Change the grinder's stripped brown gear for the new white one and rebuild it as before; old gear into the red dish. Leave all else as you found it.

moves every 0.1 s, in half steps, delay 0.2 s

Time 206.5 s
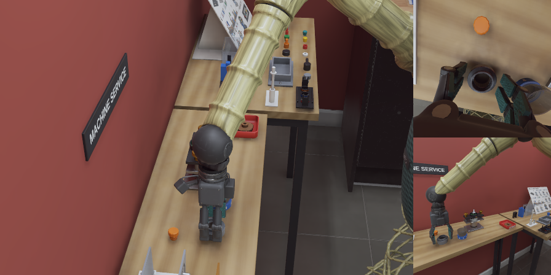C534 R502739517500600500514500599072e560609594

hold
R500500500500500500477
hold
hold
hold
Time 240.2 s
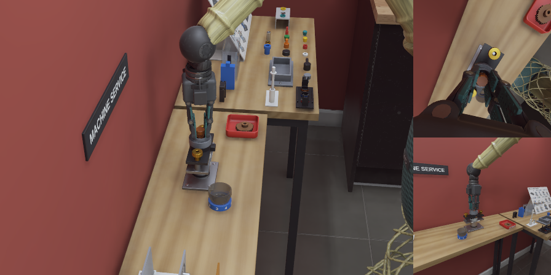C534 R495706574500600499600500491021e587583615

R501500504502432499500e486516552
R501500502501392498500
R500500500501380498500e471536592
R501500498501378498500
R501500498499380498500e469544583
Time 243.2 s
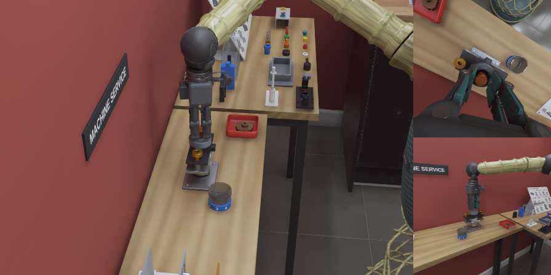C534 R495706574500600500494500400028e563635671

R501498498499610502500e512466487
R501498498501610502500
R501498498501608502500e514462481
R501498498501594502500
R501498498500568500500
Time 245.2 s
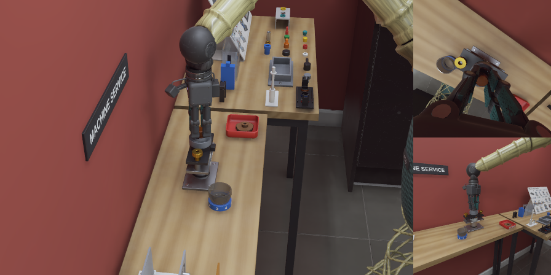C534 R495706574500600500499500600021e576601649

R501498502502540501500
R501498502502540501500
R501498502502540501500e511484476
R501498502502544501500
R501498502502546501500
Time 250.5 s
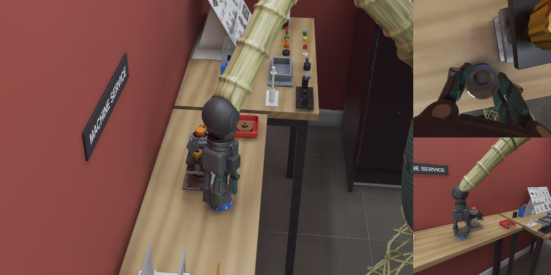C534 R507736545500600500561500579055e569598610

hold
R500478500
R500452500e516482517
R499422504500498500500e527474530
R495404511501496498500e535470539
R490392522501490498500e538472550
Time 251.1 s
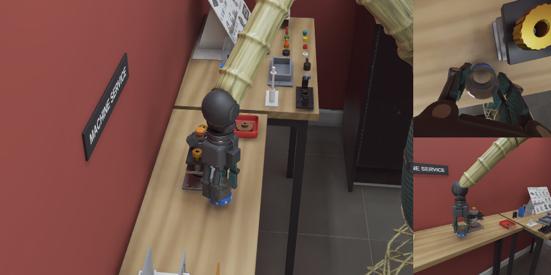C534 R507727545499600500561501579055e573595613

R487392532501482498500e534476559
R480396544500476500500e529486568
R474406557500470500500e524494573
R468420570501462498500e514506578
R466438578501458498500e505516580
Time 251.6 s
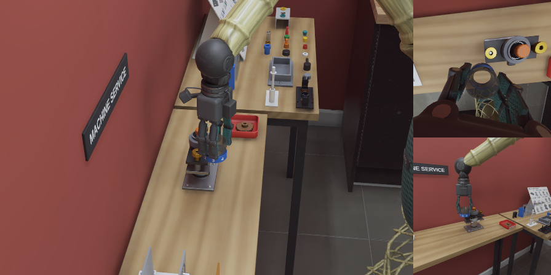C534 R502699556499600500545501589055e582590630

R465468573500460500500e497524570
R470496562502466501500e491526554
R481524538502480501500
R494544515500492500500
R499542504500496500500
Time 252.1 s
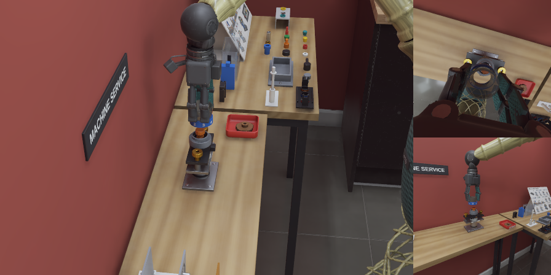C534 R495692573500600500515500599055e581595646

R500530500
hold
R501506498
hold
hold
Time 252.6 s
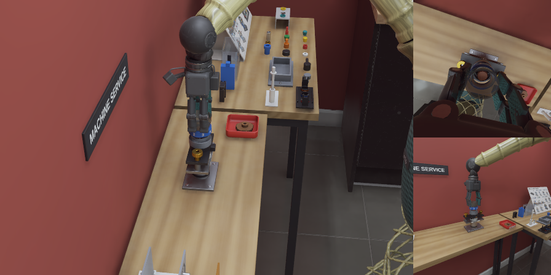C534 R494699574500600500513500599055e579597646

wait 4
R502502501
R502504501
R502506501
R501508498
R501510498
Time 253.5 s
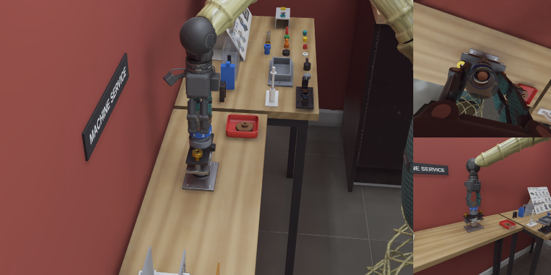C534 R495700574500600500513500599055e579597646

R500508500
R502508501
R502508501
R501508498e495506503
R501506498e495506503
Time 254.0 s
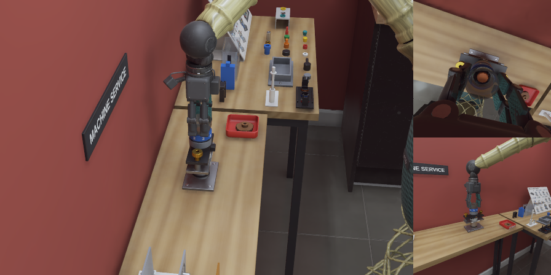C534 R495703574500600500513500599055e578598646

R500502500e498504501
hold
hold
hold
R500500500
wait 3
R500500500500500500520
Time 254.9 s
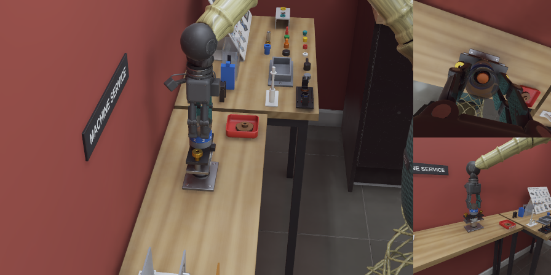C534 R495704574500600500513500599055e578598647

hold
hold
hold
R501492498
R501472498
R506446500
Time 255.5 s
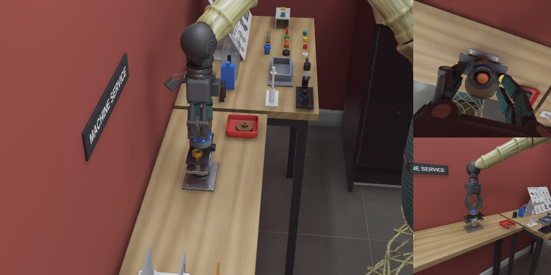C534 R495704574500600500513500599075e578598647

R521422498e535472508
R538416496502502501537e544468512
R547430496e546470513
R547452496501500498500e539476511
R534468497
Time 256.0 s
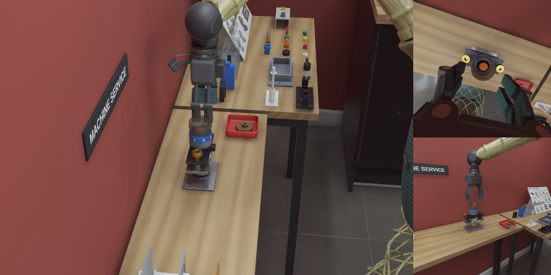C534 R500687573499600500514500599081e588591649

R521482498
R509492498
hold
hold
R500500500
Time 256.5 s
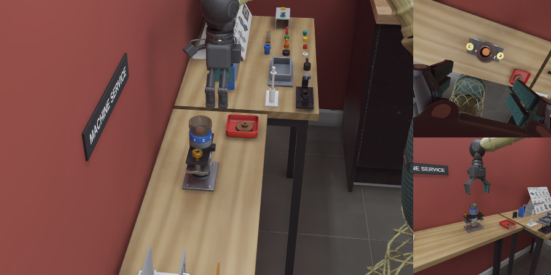C534 R507680572500600500514500599112e592588650

hold
hold
hold
hold
hold
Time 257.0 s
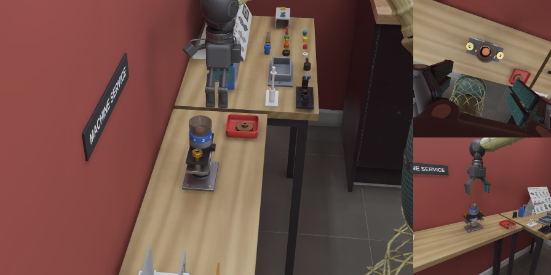C534 R507680573500600500514500599112e592588650

hold
hold
hold
hold
hold
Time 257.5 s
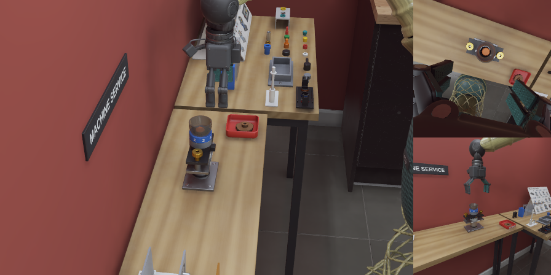C534 R507680573500600500514500599112e592588650

done
